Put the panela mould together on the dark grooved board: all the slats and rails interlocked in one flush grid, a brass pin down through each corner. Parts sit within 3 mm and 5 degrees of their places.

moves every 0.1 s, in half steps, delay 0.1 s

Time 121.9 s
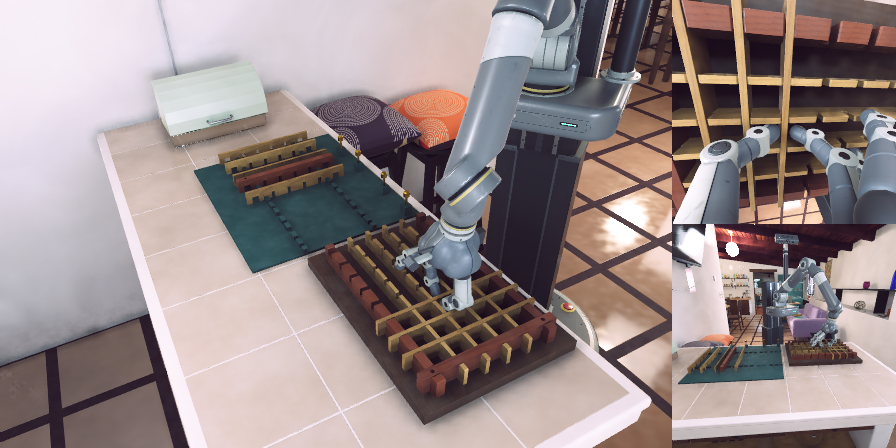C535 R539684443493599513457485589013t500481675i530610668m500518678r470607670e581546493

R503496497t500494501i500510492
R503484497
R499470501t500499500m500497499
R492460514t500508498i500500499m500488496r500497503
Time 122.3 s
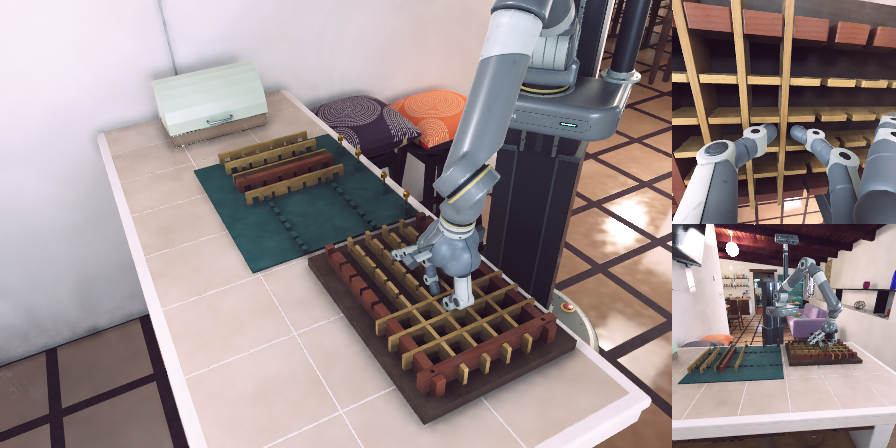C535 R539682443493599513457485589019t500476676i530622660m500519678r470624658e582544494

R478464534t500516495i500498502m500479491r500495505
R463478561t500501500i500504496m500500501r500501499e479472538
R449492581t500504499i500504497m500496499r500498501
R443498593503500500500t500496503i500506495m500511505r500504497
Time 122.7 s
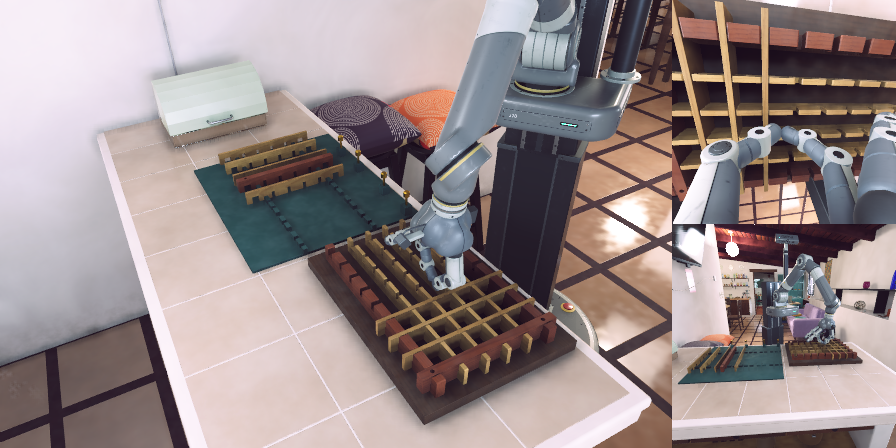C535 R535676450493599513457485589000t500485673i530619662m500506673r470621660e580539500

R443500593
R443498593t500497502
R442500594
R440500595501500501500
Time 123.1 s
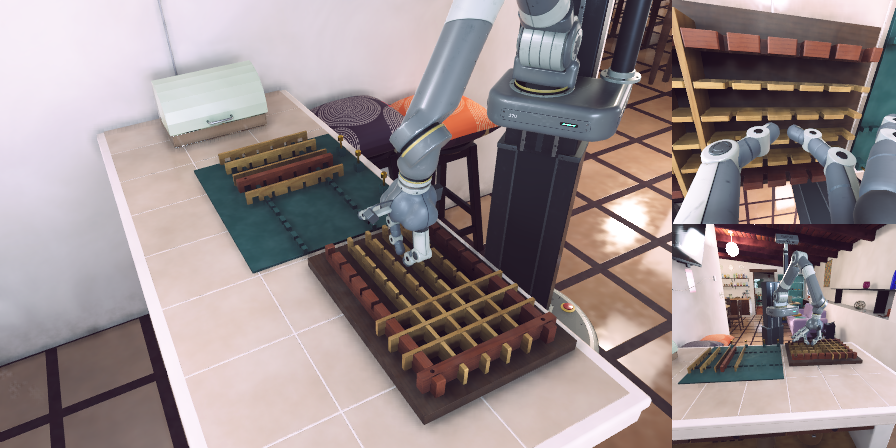C535 R522676470493599514457484589010t500481676i530624658m500515678r470625657e574535509

R445500594
R443498593503500500500e468492541
R442498594e467496543
R442500594501500501500e469498540
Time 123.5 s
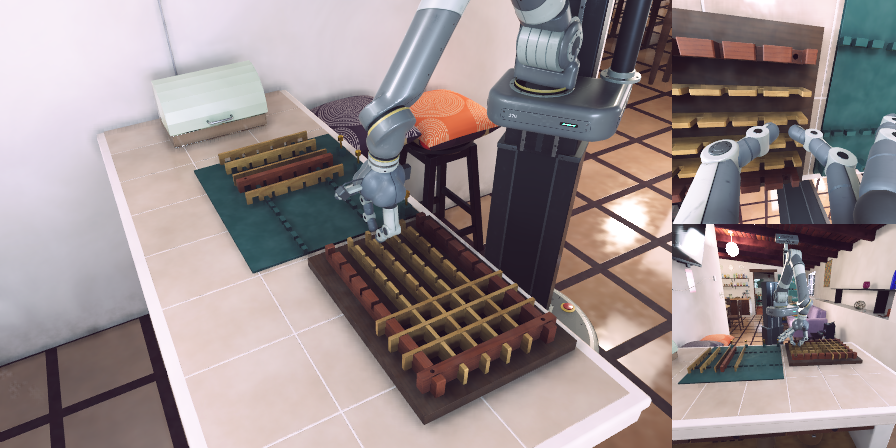C535 R509676491493599515456483589012t500481676i530624658m500516678r470625657e568533517

R445502594e469500540
R442500594501500501500e468502539
R442500594503500500500e468504539
R442500594e469506540
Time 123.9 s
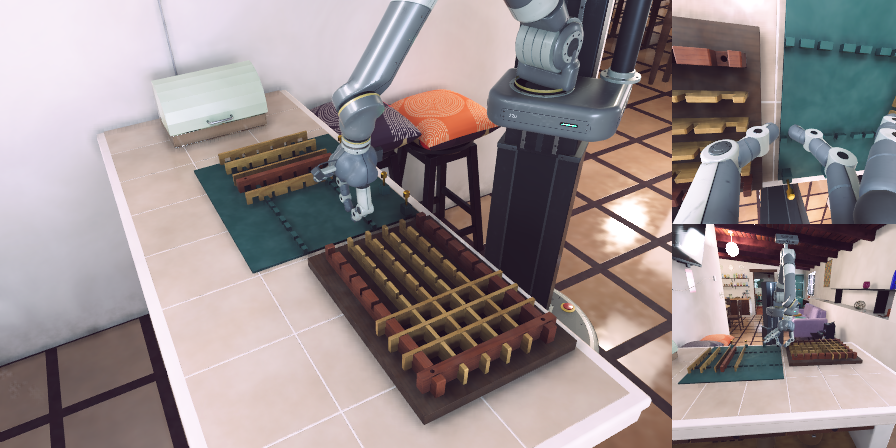C535 R496676512492598515456483588012t500481676i530624658m500516678r470625657e561532527

R443500593501500501500e469508540
R443498593e469508543
R443498593501502501500e468512544
R442500594e468514544
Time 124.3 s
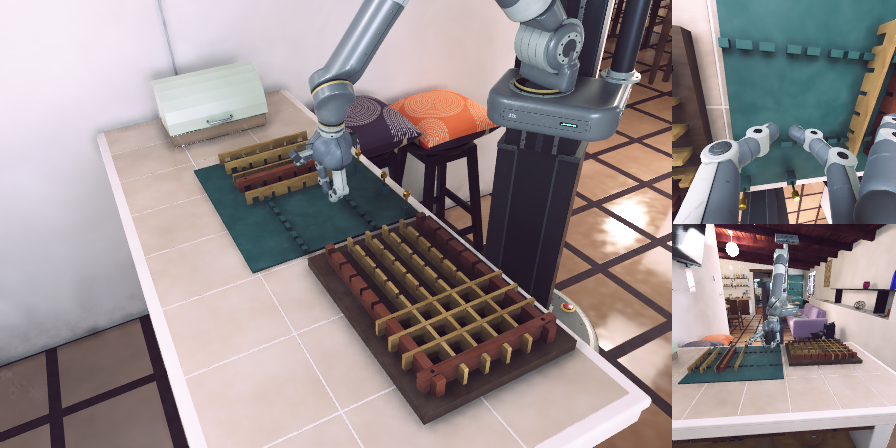C535 R484676533492598516456482588012t500481676i530624658m500516678r470625657e554534536

R443500593503500503500e468516544
R443500593e468518544
R445502591
R446506590501500501500
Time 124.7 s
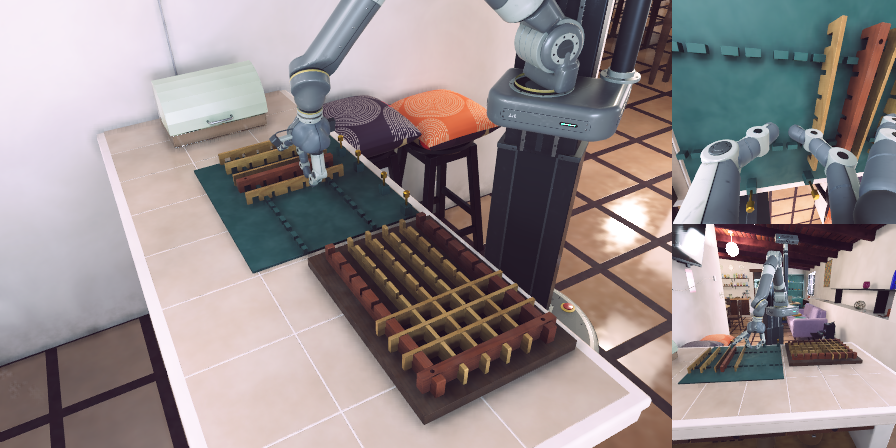C535 R471676553491598518457480588012t500481676i530624658m500516678r470625657e546538546

R457514573
R472526546
R486528520501500501500
R496518504
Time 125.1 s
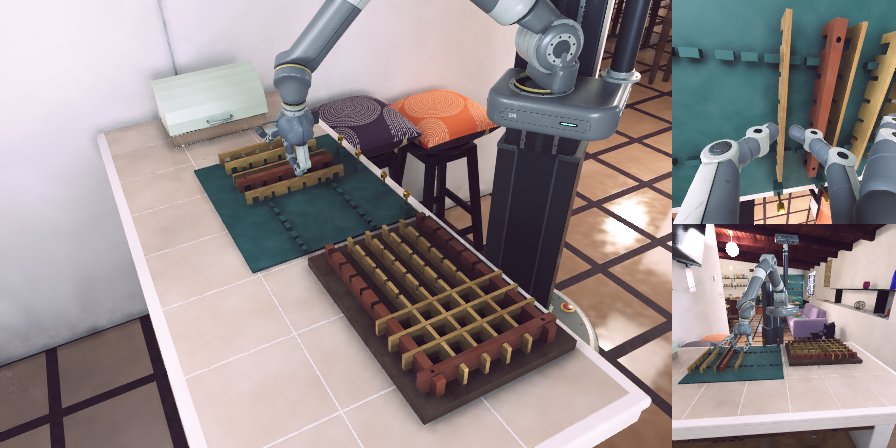C535 R461679569491598518457480588012t500481676i530624658m500516678r470625657e540544554

hold
hold
hold
hold
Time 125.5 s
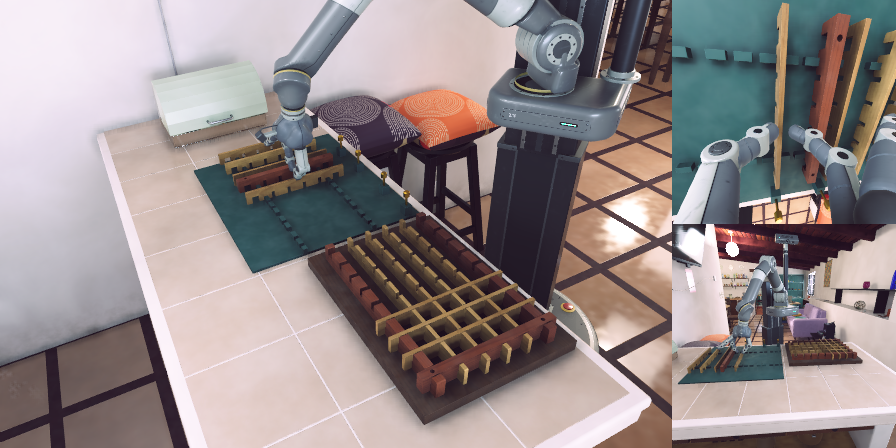C535 R461681570491598519457479588012t500481676i530624658m500516678r470625657e538545554

R499518499
R499534499
R499534499
R499520499
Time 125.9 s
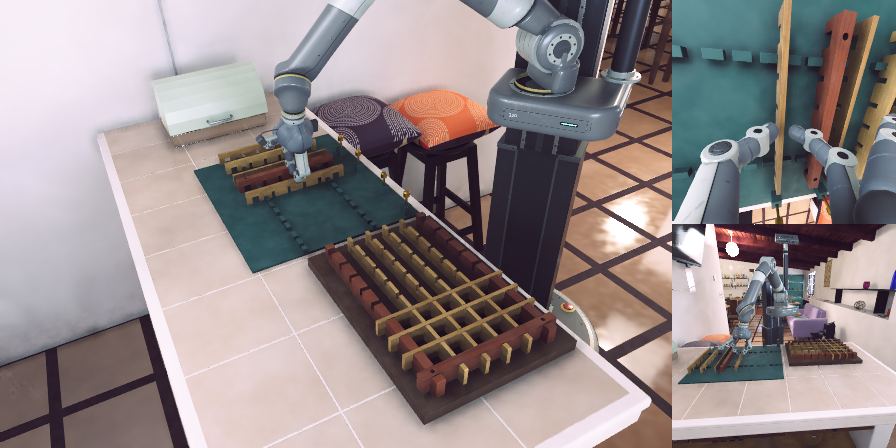C535 R461685570491598519457479588012t500481676i530624658m500516678r470625657e537548553

hold
R500502500
R500500500
Rt500505500m500495500
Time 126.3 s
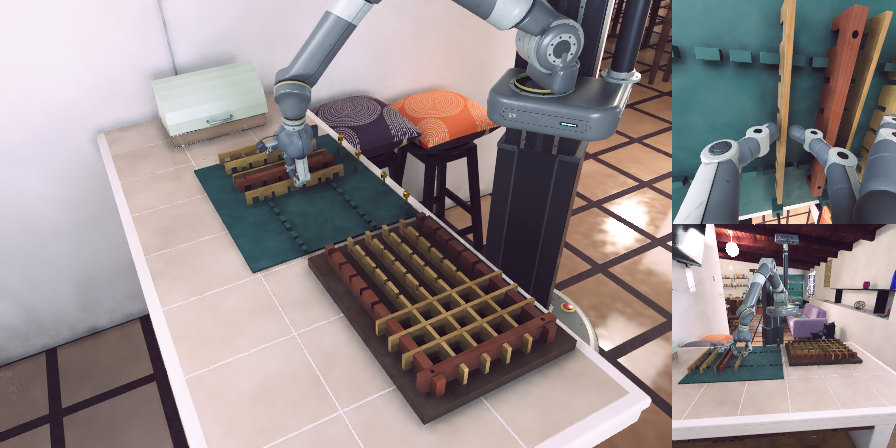C535 R460688569491598519457479588012t500481676i530624658m500516678r470625657e536550553

hold
Rt500505500m500494500
Rt500501500m500498500
Rt500507497i500499500m500489495r500497502
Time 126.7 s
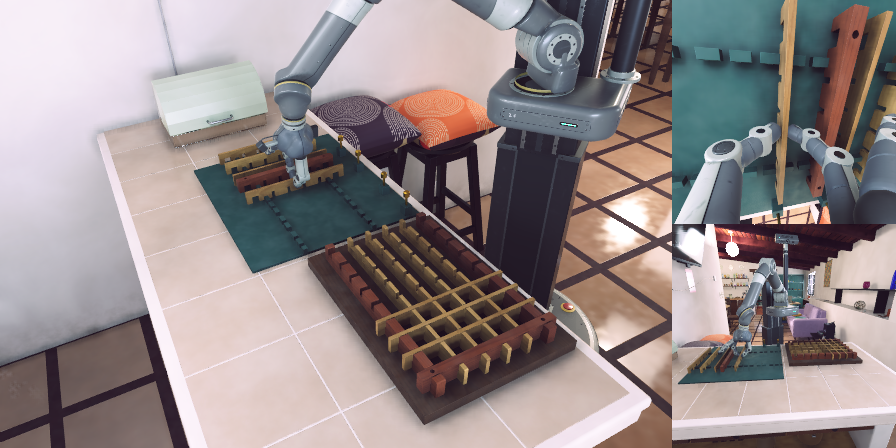C535 R460688569491598519457479588005t500484676i530624658m500513679r470625657e536549553

Rt500514493i500496503m500479489r500493506
R500498500t500519490i500493506m500471484r500493506
R500488500t500518491i500493506m500473486r500492506
R500474500t500518492i500494504m500473486r500492506
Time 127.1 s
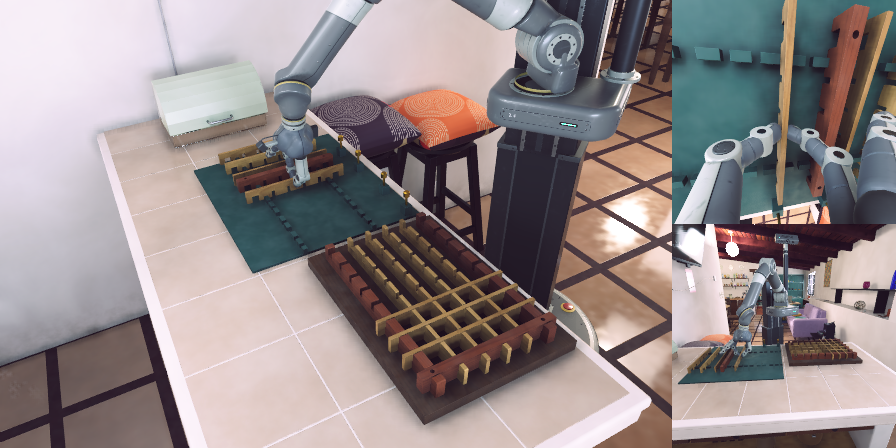C535 R460688569491598519457479588001t500486675i530615665m500511677r470619662e536549553

R500450500i500495504r500492506
R501432499i500495503r500492505
R511430486i500494504r500492505
R521440467500500500500i500495503r500492505e537460494
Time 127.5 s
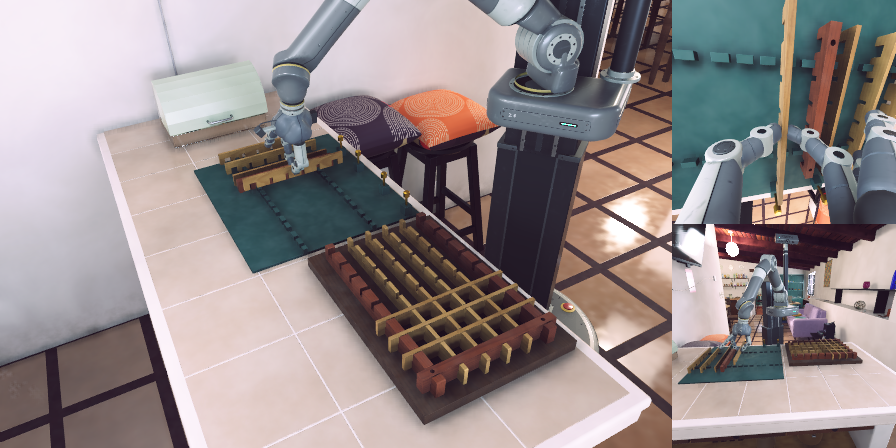C535 R461676569491598519457479588001t500486675i530609669m500511677r470609669e540544553

R535460442i500495503r500492505
R550480423r500492505
R556492412499500499500
R558498409i500497501
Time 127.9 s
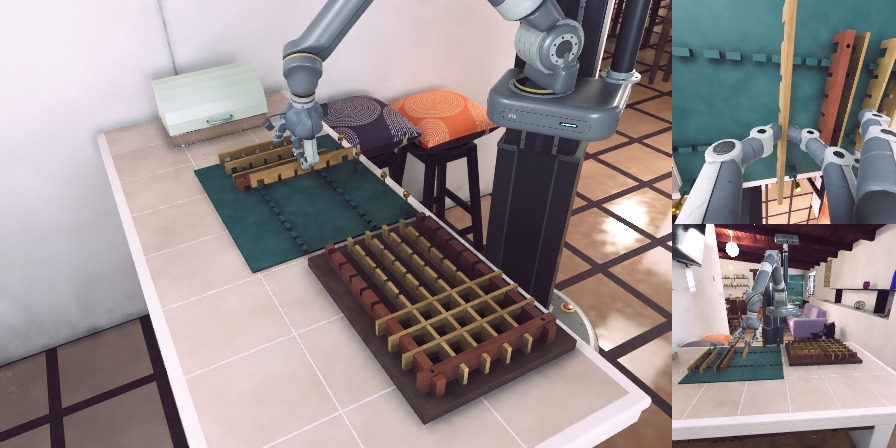C535 R469669555490598518457479588001t500486675i530604672m500511677r470600674e548535548

R558500409
R558500409499500499500i500497501r500500499
R558500409i500496502
R557500410i500495502e528490469
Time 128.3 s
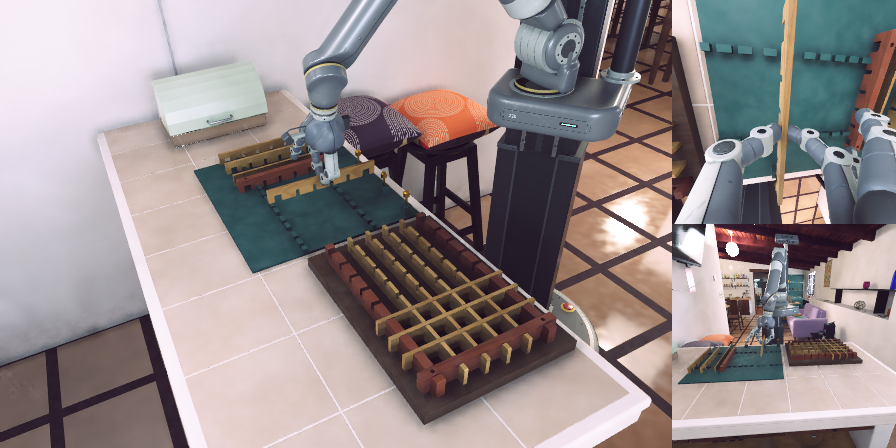C535 R482668535491598517457480588001t500486675i530600674m500511677r470597675e556531539

R557500410499500496500i500495502r500497501e525492471
R557500410497500497500e526494467
R558500409e529494464
R560500407499500499500
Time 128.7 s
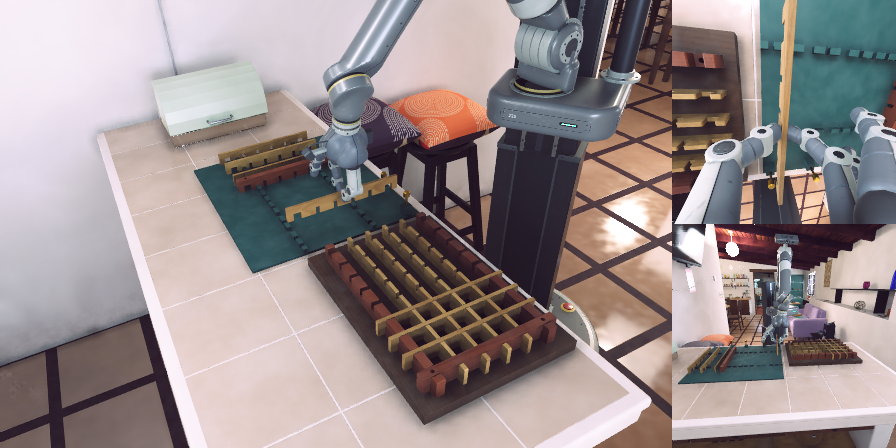C535 R495669515492598516457482588001t500486675i530595676m500511677r470595676e563529531

R558500409
R557500410499500499500
R555500409
R558500409499500499500
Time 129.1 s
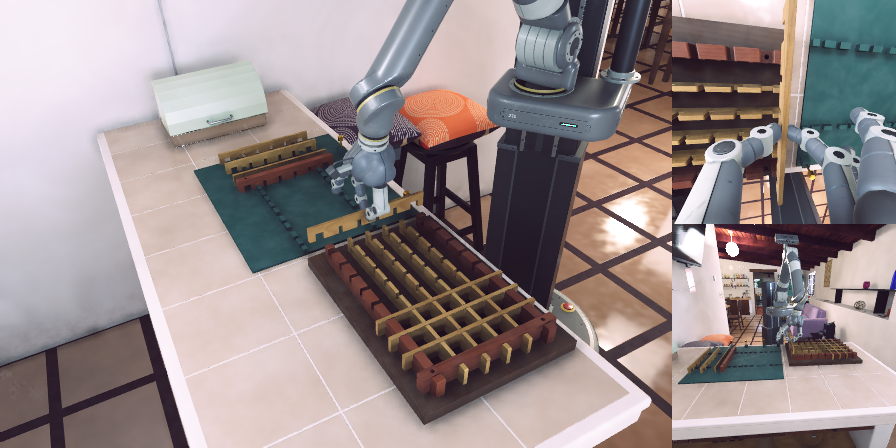C535 R508668495492598516457482588001t500486675i530595676m500511677r470595676e569529523

R558500409497500497500
R558498409e519508469
R557498410e519510469
R557500410
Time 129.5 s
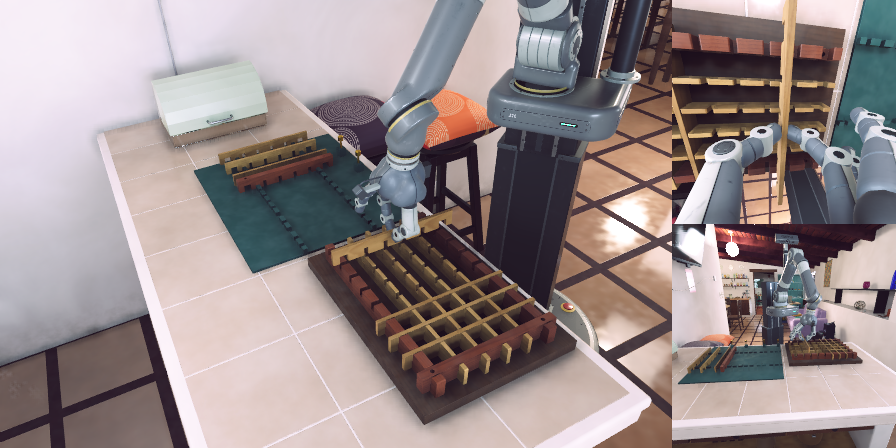C535 R521668475493599515457484589001t500486675i530595676m500511677r470595676e575530515

R556502412497498500500
R551504419
R537512442499500499500
R522520463
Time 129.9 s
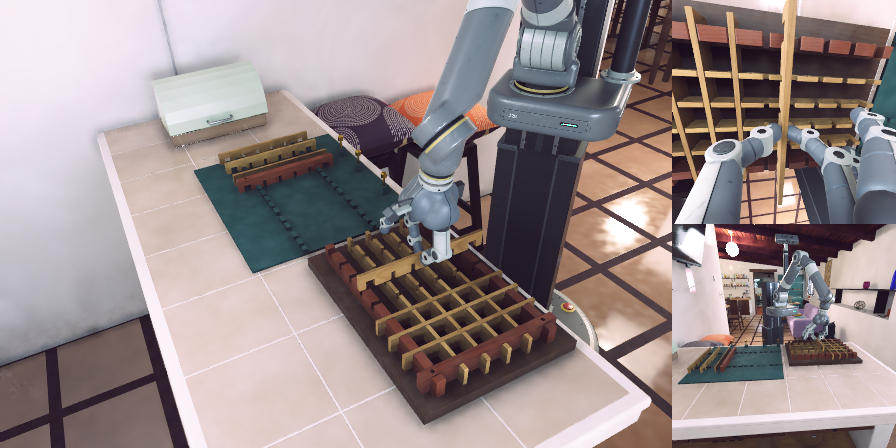C535 R533669456493599514456484588001t500486675i530595676m500511677r470595676e580534507

R510516481
R504508496
hold
hold
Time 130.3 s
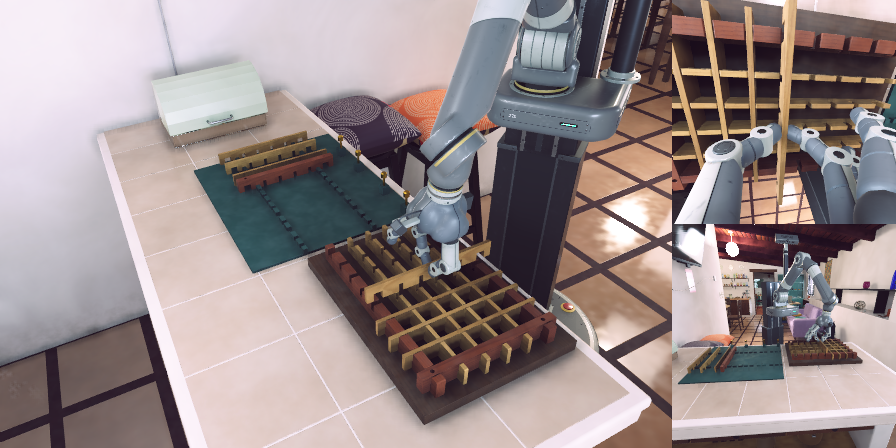C535 R535672453493599514456485589001t500486675i530595676m500511677r470595676e581536503

hold
R497514500
R496526501
R496530501
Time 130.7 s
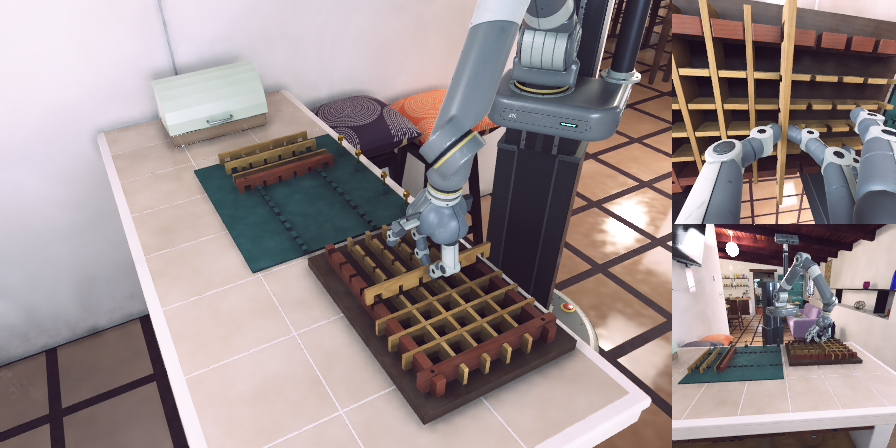C535 R535674453494599514456485589001t500486675i530595676m500511677r470595676e580537502

R497524500499500501500
R500520500
R503516500
R499510499
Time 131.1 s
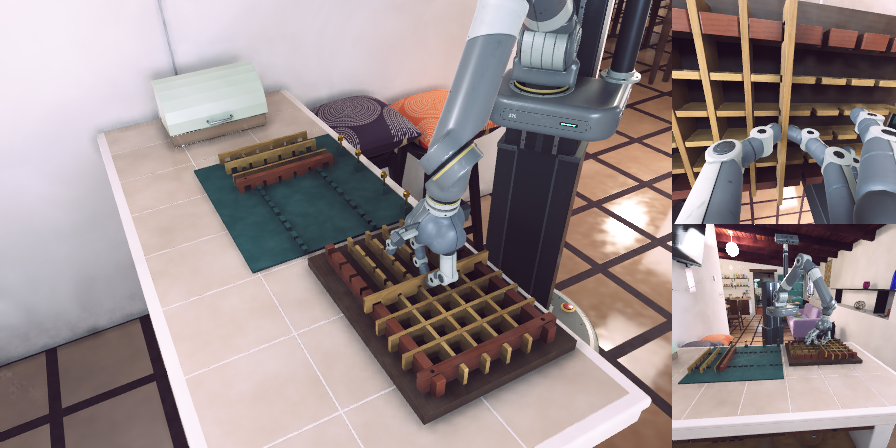C535 R534679453493599513456485589001t500486675i530595676m500511677r470595676e579540500

R496506499
R500504500
R503504503
R501510501
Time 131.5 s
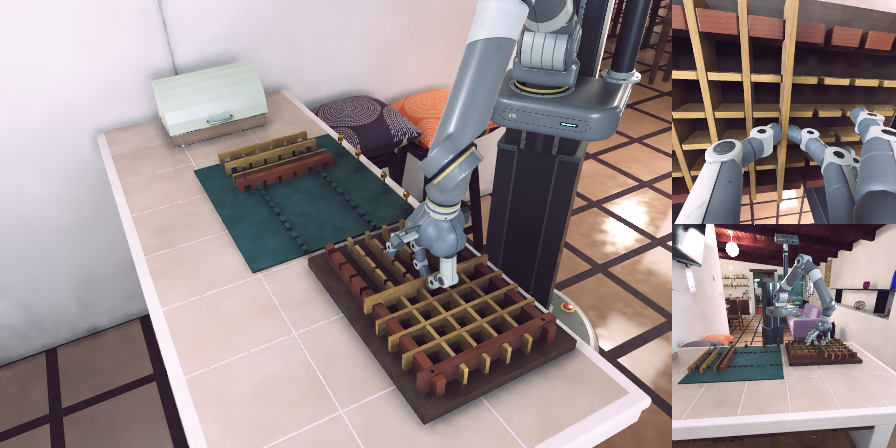C535 R534681453493599513456485589001t500486675i530595676m500511677r470595676e579541500

R500516500
R499520499
R497522500
R497522500
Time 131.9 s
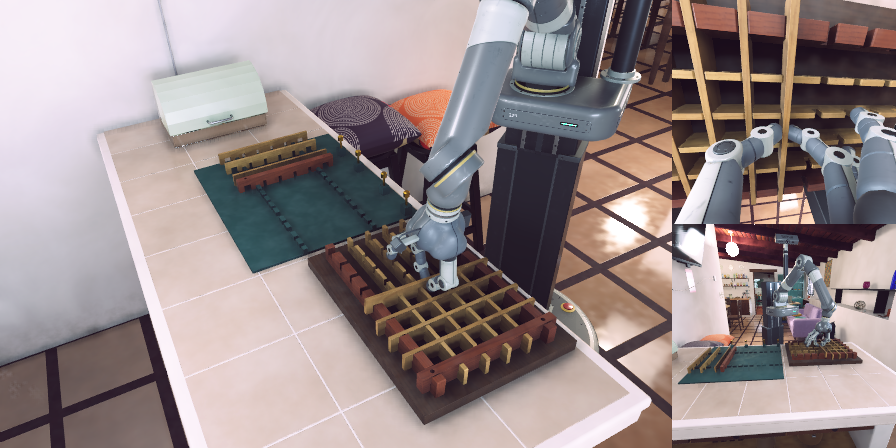C535 R535682453493599513456485589001t500487675i530595676m500512677r470595676e578542499

hold
hold
hold
R501510504
R504510504
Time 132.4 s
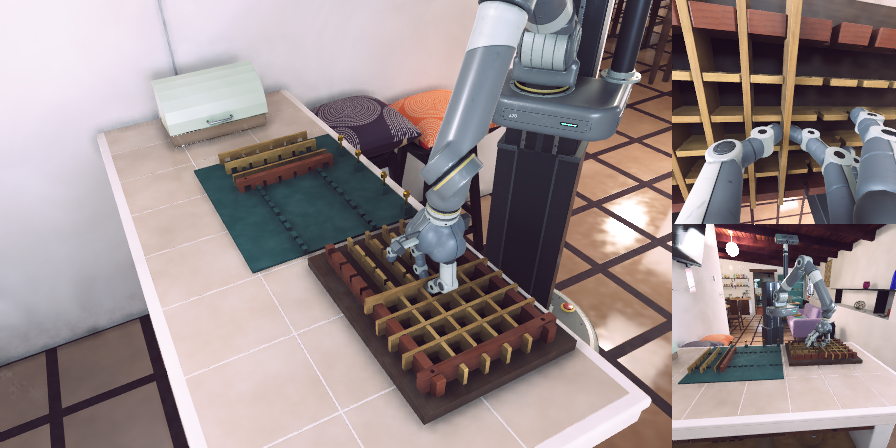C535 R535683453493599513456485589001t500487674i530595676m500512677r470595676e578542498

hold
Re494504500
R501508501503500500500
R500512500506500503500
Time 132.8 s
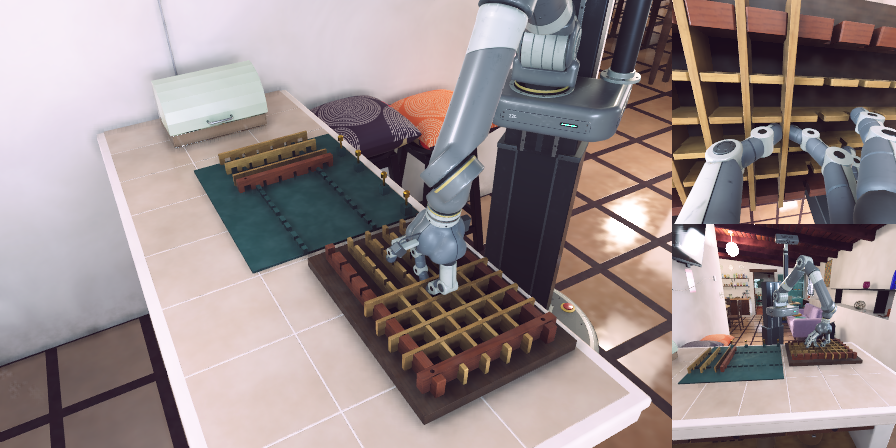C535 R534684453492599514456484589001t500487675i530595676m500512678r470595676e578543498

R500514500507500504500
R500514500507500504500
hold
hold
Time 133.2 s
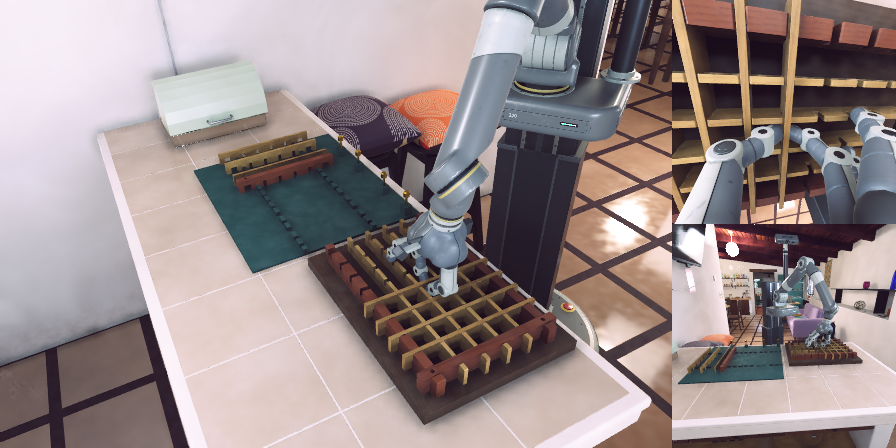C535 R534685453490598518457480588001t500488674i530595676m500512678r470595676e579545495

hold
R499512501
R499508501507500501500t500512495m500478490
Rt500504498m500492497
